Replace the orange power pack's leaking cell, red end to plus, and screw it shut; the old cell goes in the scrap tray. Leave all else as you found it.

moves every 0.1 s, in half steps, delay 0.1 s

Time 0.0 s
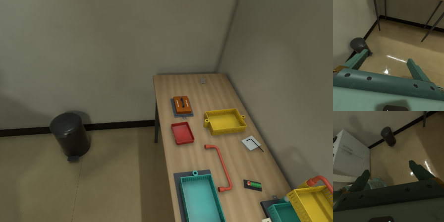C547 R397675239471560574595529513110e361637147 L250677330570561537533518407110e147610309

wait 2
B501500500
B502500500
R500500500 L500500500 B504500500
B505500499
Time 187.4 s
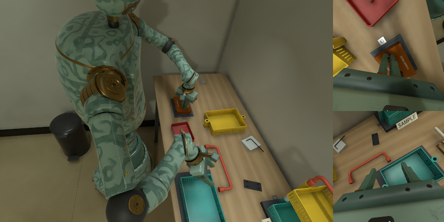C547 R555685335563577487480500402069e482623285 L536707450500600500421500561007e509645516

L498512501
L499516503
hold
hold
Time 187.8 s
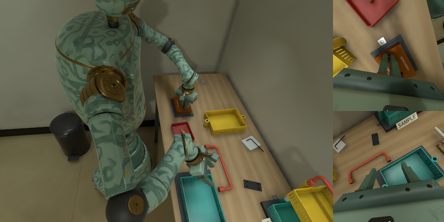C547 R555685335563577487480500402069e482623285 L536708449500600499421501561008e509646516

hold
L500506504
L500504504
L500502504
hold
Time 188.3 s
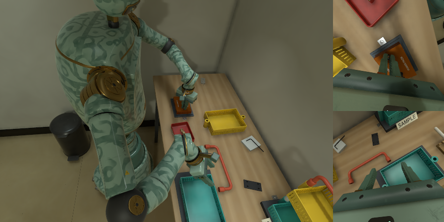C547 R555685335563577487480500402069e482623285 L536708450500600499421501561007e508646516

L499502503
L498502501
L497502499
Le497508495
L499502498
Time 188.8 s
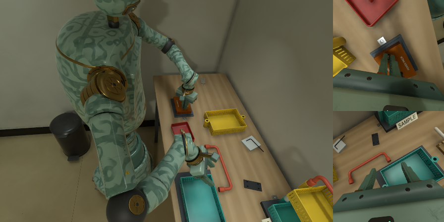C547 R556685335563577487480500402069e482623285 L536708450501600500421501561007e508646516

hold
L502502499
L503502501
L502502504
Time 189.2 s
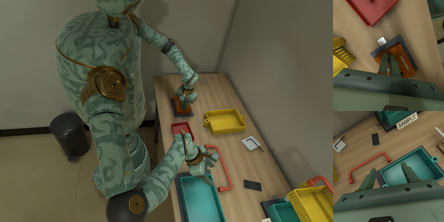C547 R555685335563577487480500402069e482623285 L536708450500600500421500561007e508647516

hold
L499506503
L498508501
L498510501
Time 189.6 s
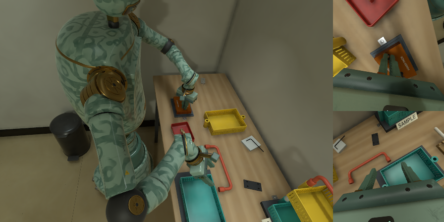C547 R555685335563577487480500402069e482623285 L536708450501600499421501561007e508646516

hold
hold
L500506504
L500502504
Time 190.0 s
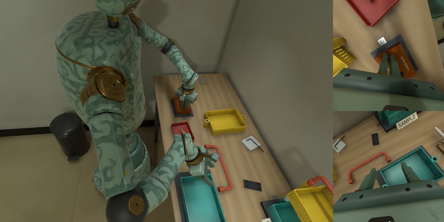C547 R555685335563577487480500402069e482623285 L536708450501600499421501561007e508647516

L498502505
L497502504
L496502502
L496502500
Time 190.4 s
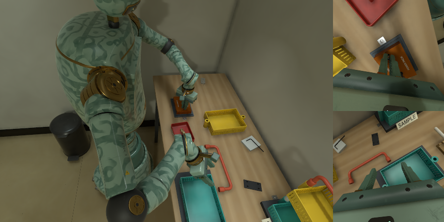C547 R556685335563577487480500402069e482623285 L536708450501600499421501561007e508646516

L496502497
L498502496
L501502497
L504502498
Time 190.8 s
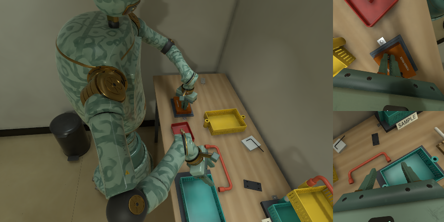C547 R556685335563577487480500402069e482623285 L536708450500600500421501561007e508647516

L503502501
L502498504
L500498504
L500500504
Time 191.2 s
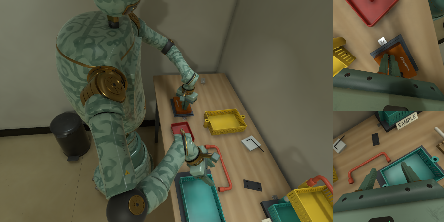C547 R556685335563577487480500402069e482623285 L536708450500600499421501561007e508647516

L499504503
L498506501
hold
hold
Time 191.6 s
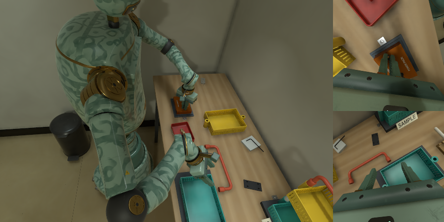C547 R556685335563577487480500402069e482623285 L536709450500600499421501561007e508647516

L498500501
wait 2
L498502501
L498504501500500500510
L500502500500500500508
L500500500
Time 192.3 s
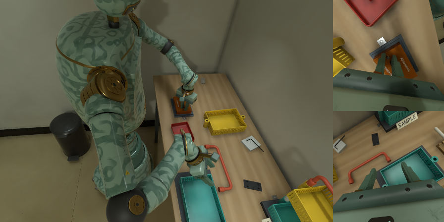C547 R556685335563577487480500402069e482623285 L536709450500600499421501561017e507647516

hold
hold
L499498498
L498496496500500500485
hold
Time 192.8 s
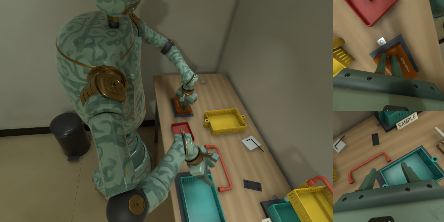C547 R556685335563577487480500402069e482623285 L536709450500600499421501561008e508647516

hold
hold
L500498500500508500500
L500500500502548499500
L500502500502592499500
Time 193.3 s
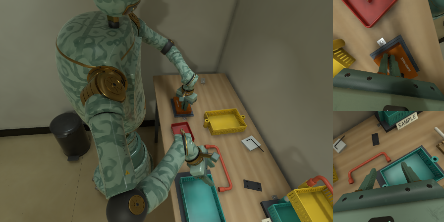C547 R556685335563577487480500402069e482623285 L536709449500600500425500566007e508647515

L500502500501614497500
L500504500499616498500
L500504500499618498500
L500504500501618497500
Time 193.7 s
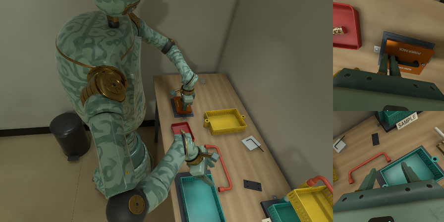C547 R555685335563577487480500402069e482623285 L536709450500600500498500600007e509646515

L500504500501618497500
L500504500502618499500
L500504500502618499500
L499504498499618498500
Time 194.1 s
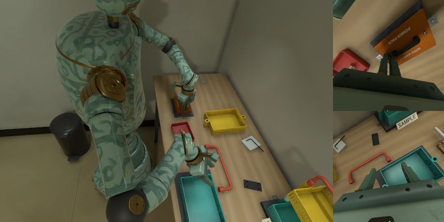C547 R555685335563577487480500402069e482623285 L536709450500600500576500565007e510645516

L499504498499616498500e497504499
L497504499499618498500
L497504499501618497500
L497502499501618497500
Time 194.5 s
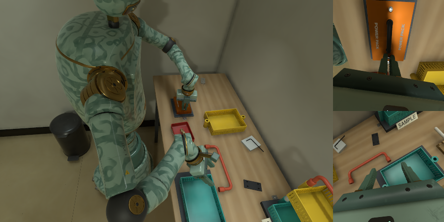C547 R556685335563577487480500402069e482623285 L536709450500600500598500483007e510645516

L497502499500618500500
L497502499500618500500
L497502499501616497500
L498502501501616497500
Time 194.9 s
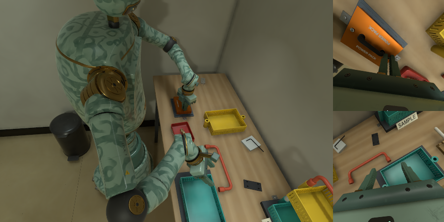C547 R556685335563577487480500402069e482623285 L536709450500600500550500413007e511643516

L498502501500618500500
L498502501500618500500
L498502501501618497500
L498502501501616497500
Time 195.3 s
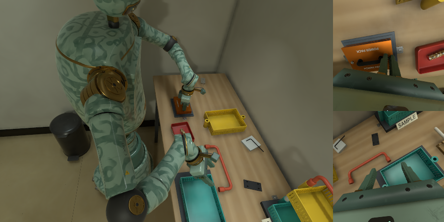C547 R556685335563577487480500402069e482623285 L536709449500600500465500407007e512642516

L498502501500618500500e498502501
L498502501500618500500
L499502503501618497500
L499502503501608497500
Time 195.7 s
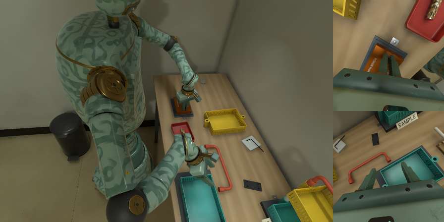C547 R556685335563577487480500402069e482623285 L536709449500600500405500468007e512642516

L499502503502568499500
hold
L498502501500504500500
hold
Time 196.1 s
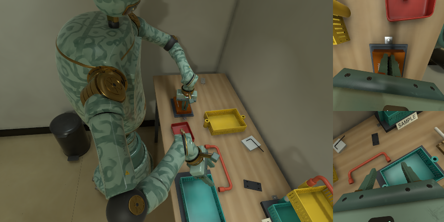C547 R556685335563577487480500402069e482623285 L536710449501600500400501509007e512641516

hold
L499502503500500500510
hold
L498502501
hold
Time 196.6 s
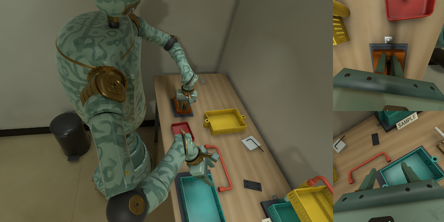C547 R556685335563577487480500402069e482623285 L536710450501600500400501509017e512641516

L499498498501490502500
L499494498501450502500
L500490496500406500500
L500490496498384501500
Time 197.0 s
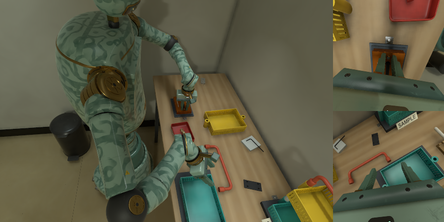C547 R556685335563577487480500402069e482623285 L536709449500600500400500494017e512641516

L499490498499380503500
L500492500499378503500
L500494500501380502500
L500498500501380502500e497506499
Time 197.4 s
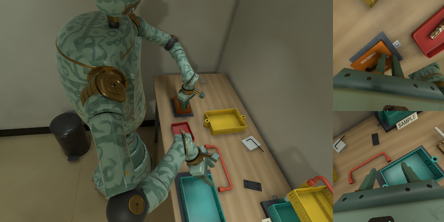C547 R556685335563577487480500402069e482623285 L536708449500600500441500419017e513641516

L499498498501380502500
L496500500501380502500
L498500501500382500500
L498500501498380501500
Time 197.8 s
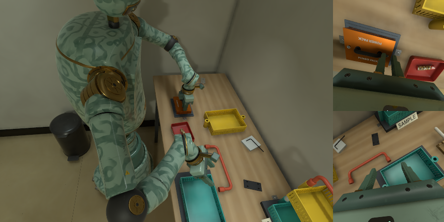C547 R556685335563577487480500402069e482623285 L536707449500600500527500404017e512641515

L500500500499378503500
L500500500499382503500
L500498500501380502500e495506498
L498498501501380502500
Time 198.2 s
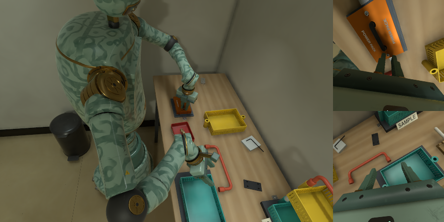C547 R556685335563577487480500402069e482623285 L536707449500600500592500460017e512642516

L500500500501380502500
L500500500499378503500
L500500500498378501500
L498500501500378500500
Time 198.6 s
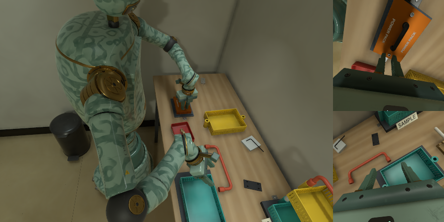C547 R556685335563577487480500402069e482623285 L536707449500600500588500547017e511643515

L498500501501382502500
L500498500499382503500
L500498500499380503500
L498500501498380501500
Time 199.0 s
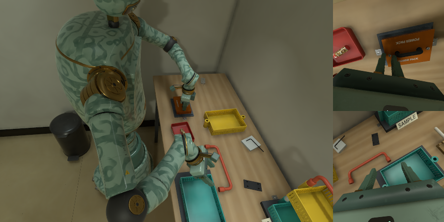C547 R556685335563577487480500402069e482623285 L536707449500600500518500598017e511643515

L498500501500380500500e494508501
L499500503501380502500
L498502505499388503500
L496510506498428501500
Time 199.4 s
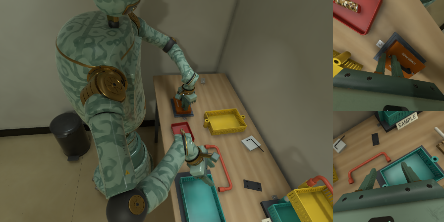C547 R556685335563577487480500402069e482623285 L536707449500600500435500576017e511644515

L499514503
hold
L499502498500500500483
hold
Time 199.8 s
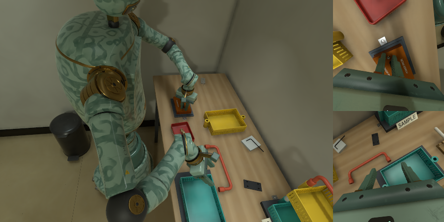C547 R556685335563577487480500402069e482623285 L536709450500600500414500551017e509645516

hold
hold
L500500500500510500500
L500500500502550499500
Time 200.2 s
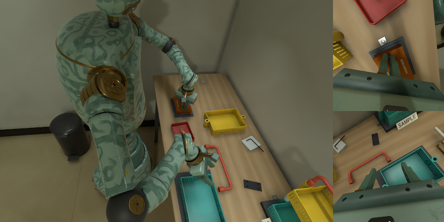C547 R556685335563577487480500402069e482623285 L536709449500600500414500551008e509645516

L500500500502594499500
L500500500499616498500
L500500500499618498500
L500500500499620498500
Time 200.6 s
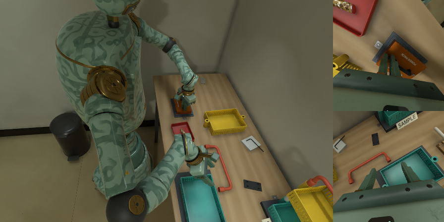C547 R555685335563577487480500402069e482623285 L536709450500600500457500590008e510644516

L500500500501620497500
L500500500501622497500
L500500500501622497500
L500500500499620498500
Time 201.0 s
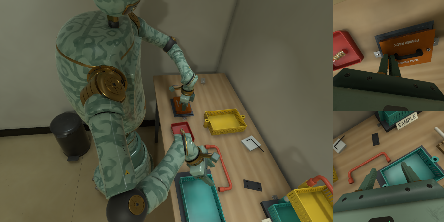C547 R555685335563577487480500402069e482623285 L536710450500600500543500590008e511643516

L500500500499618498500
L500500500501622497500e500502500
L500500500501622497500
L500500500502620499500
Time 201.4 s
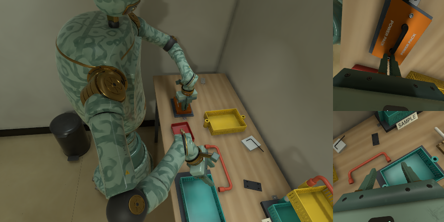C547 R556685335563577487480500402069e482623285 L536710450500600500598500522008e511642516

L500500500502620499500
L497500499501618497500
L497500499499618498500
L498500501499620498500
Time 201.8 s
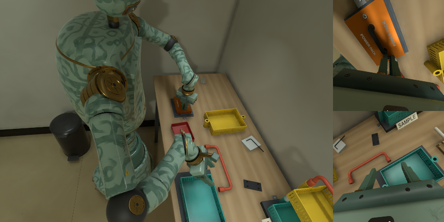C547 R556685335563577487480500402069e482623285 L536710449500600500578500438008e512642516

L501500502499620498500
L501500502499620498500
L501500502501620497500
L500500500501618497500
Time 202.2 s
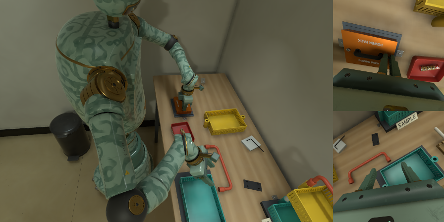C547 R556685335563577487480500402069e482623285 L536710450500600500500500400008e513641516

L500500500501620497500
L500500500499620498500
L500500500499620498500
L500500500499620498500
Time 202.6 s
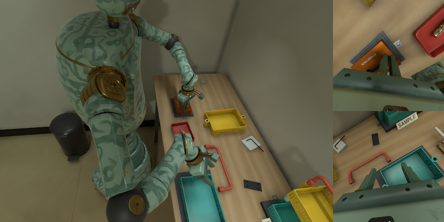C547 R556685335563577487480500402069e482623285 L536710450500600500422500437007e513639516

L499500498502612499500
L499500498502570499500
L500500500500526500500
hold
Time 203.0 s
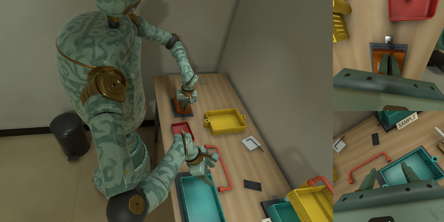C547 R556685335563577487480500402069e482623285 L536710450500600500400500507007e514639516

hold
L498500501500500500510
hold
L500500500
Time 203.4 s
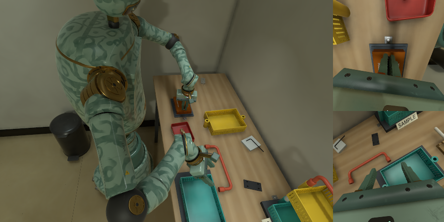C547 R556685335563577487480500402069e482623285 L536710450500600500400500509017e514639516

hold
L499498498500490500500
L498496496500450500500e496506500
L500492496498406501500
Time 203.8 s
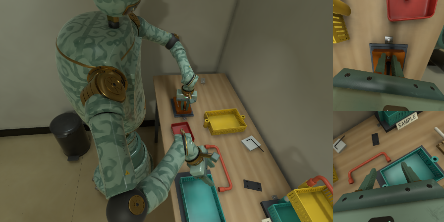C547 R556685335563577487480500402069e482623285 L536710449500600500400500502017e514639516

L500490496498384501500
L499492498501382502500
L500494500501380502500
L500494500501380502500
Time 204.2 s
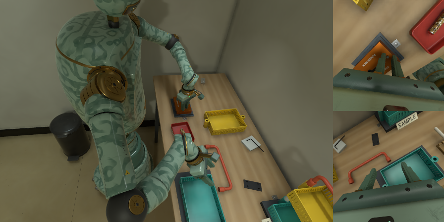C547 R556685335563577487480500402069e482623285 L536708449500600500432500427017e514639516

L500496500498378501500
L498498501498380501500
L496500502499382503500
L500500500501382502500
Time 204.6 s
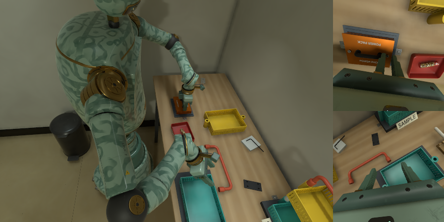C547 R556685335563577487480500402069e482623285 L536707449500600500516500401017e514639516

L499500498501380502500
L497500499499380503500
L496500502499380503500e494508501
L498498501499378503500
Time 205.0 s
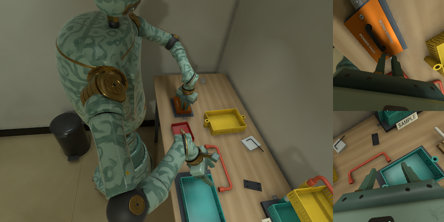C547 R556685335563577487480500402069e482623285 L536707449500600500587500450017e514639516

L500500500501380502500
L500500500501382502500
L500500500500380500500
L500498500498380501500
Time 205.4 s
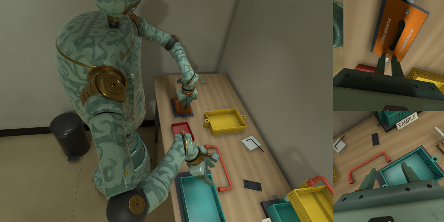C547 R556685335563577487480500402069e482623285 L536707449500600500593500538017e513640516

L500498500499382503500
L498500501499380503500
L500500500501380502500
L500498500501382502500
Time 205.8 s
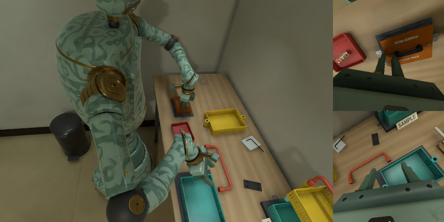C547 R556685335563577487480500402069e482623285 L536707449500600500529500596018e513641516

L494500501499380503500e494508501
L496500502498380501500
L498502505498378501500
L498504505499388503500
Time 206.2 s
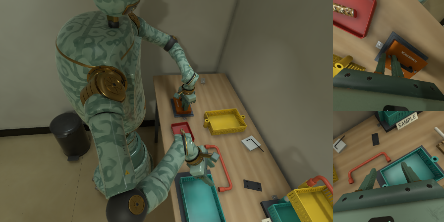C547 R556685335563577487480500402069e482623285 L536707449501600500443501582016e512642516

L491512504499430503500
L490516502
L498508501
L502504499500500500483
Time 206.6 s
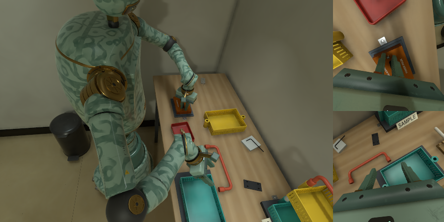C547 R555685335563577487480500402069e482623285 L535709450500600499414501551017e511643516

hold
hold
hold
L500498500500510500500
L500498500502550499500
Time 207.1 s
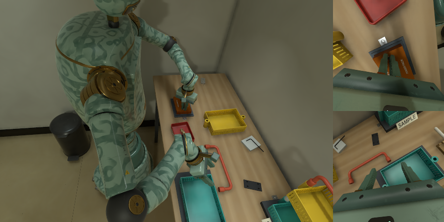C547 R556685335563577487480500402069e482623285 L536710450500600500414501551008e511643516

L500498500502594499500
L500498500501616497500
L500500500499622498500
L500500500499622498500
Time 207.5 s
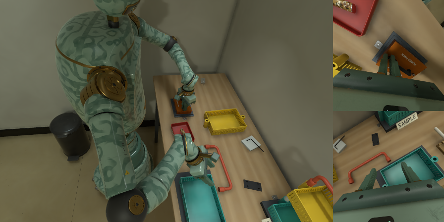C547 R555685335563577487480500402069e482623285 L536710450500600501456500590008e512642516

L500500500499620498500
L500500500502620499500
L500500500502620499500
L500500500499622498500
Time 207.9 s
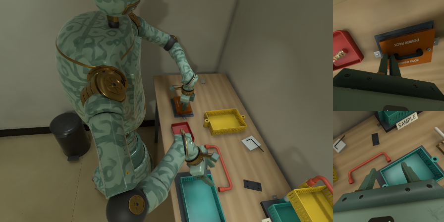C547 R555685335563577487480500402069e482623285 L536710450500600500543500590007e512641516

L499500498499620498500
L499500498499620498500
L499500498499620498500
L498500501501620497500
